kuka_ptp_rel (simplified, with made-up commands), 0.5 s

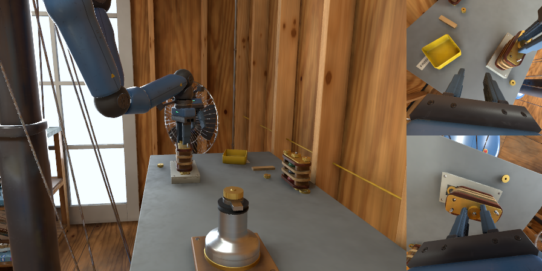R joints -47 17 90 0 -106 20, 387 119 988, 0 0 -100, -46 89 0, 29. L joints 30 5 103 37 -108 95, 462 290 1014, 23 -52 -82, -91 -41 0, 45. Torso joints 832. Base. Camera 312 -972 1227, 13 97 -20, 99 -14 0

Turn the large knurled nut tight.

R: PTP_REL {A1 0.02, A2 -0.08, A3 0.08, A4 0.01, A5 0.04, A6 59.69}
R: GRIP(23.0)
L: PTP_REL {A1 -0.02, A2 -0.03, A3 0.06, A4 0.00, A5 -0.01, A6 0.02}
